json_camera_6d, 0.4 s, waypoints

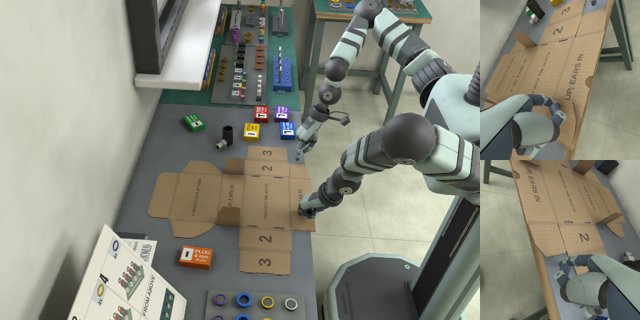R 229 -36 1439, 20 67 71, -89 44 -16, 0, tips 27 65 79, 24 93 102, 5 34 54, -8 32 50. L 208 164 1204, 17 81 57, 84 19 -51, 0, tips 27 -66 79, 22 -91 101, 4 -34 54, -8 -32 50. Base. Camera 936, 3 -75 -66
{"right": {"position": [0.229, -0.036, 1.439], "rotation": [0.416, 0.600, -0.684, -0.886, 0.435, -0.157], "gripper": 0.000, "thumb": [0.027, 0.065, 0.079], "index": [0.024, 0.093, 0.102], "middle": [0.005, 0.034, 0.054], "ring": [-0.008, 0.032, 0.050]}, "left": {"position": [0.208, 0.164, 1.204], "rotation": [0.521, -0.559, 0.645, 0.837, 0.188, -0.513], "gripper": 0.000, "thumb": [0.027, -0.066, 0.079], "index": [0.022, -0.091, 0.101], "middle": [0.004, -0.034, 0.054], "ring": [-0.008, -0.032, 0.050]}, "base": [0.000, 0.000, 0.000]}

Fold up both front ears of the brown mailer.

{"right": {"position": [0.227, -0.022, 1.434], "rotation": [0.415, 0.603, -0.681, -0.887, 0.436, -0.155], "gripper": 0.000, "thumb": [0.027, 0.065, 0.079], "index": [0.024, 0.093, 0.102], "middle": [0.005, 0.034, 0.054], "ring": [-0.008, 0.032, 0.049]}, "left": {"position": [0.211, 0.174, 1.206], "rotation": [0.521, -0.552, 0.651, 0.830, 0.151, -0.537], "gripper": 0.000, "thumb": [0.027, -0.065, 0.079], "index": [0.022, -0.086, 0.104], "middle": [0.004, -0.034, 0.054], "ring": [-0.008, -0.031, 0.050]}, "base": [0.000, 0.000, 0.000]}
